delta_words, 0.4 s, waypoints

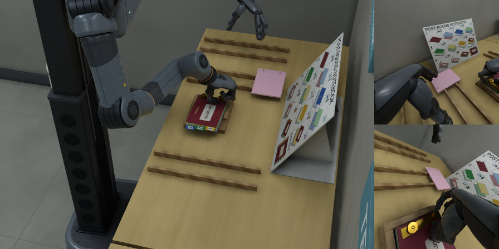R 95 1244 1490, 0 100 0, 94 0 35, 14, tips 17 25 108, 26 67 109, 6 44 75, -13 41 66. L 186 1129 1735, -25 88 -41, -90 -5 43, 96, tips 17 12 122, 29 -105 124, 6 -107 125, -18 -107 121. Base. Camera 1288, -1 67 74, 100 2 0

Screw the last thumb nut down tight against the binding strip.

R away 3 tipnear 1 ccw 30 open 1t500499499i500501500m500500500r500500500 L tipaway 0t500501500i500500500m500499500r500501500 B500500500
